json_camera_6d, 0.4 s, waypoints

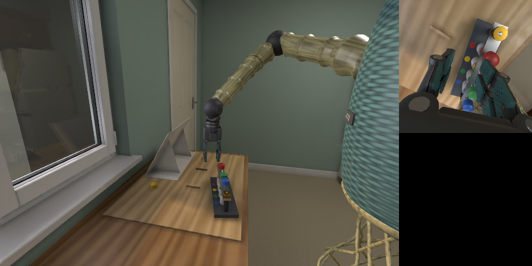R 57 112 939, -1 96 29, 100 0 4, 47. Base. Camera 563, 1 -96 -28
{"arm": {"position": [0.057, 0.112, 0.939], "rotation": [-0.042, -0.289, 0.956, 0.999, -0.001, 0.044], "gripper": 0.047}, "base": [0.000, 0.000, 0.000]}

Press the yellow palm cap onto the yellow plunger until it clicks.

{"arm": {"position": [-0.085, 0.107, 0.910], "rotation": [-0.199, -0.278, 0.940, 0.980, -0.048, 0.193], "gripper": 0.047}, "base": [0.000, 0.000, 0.000]}
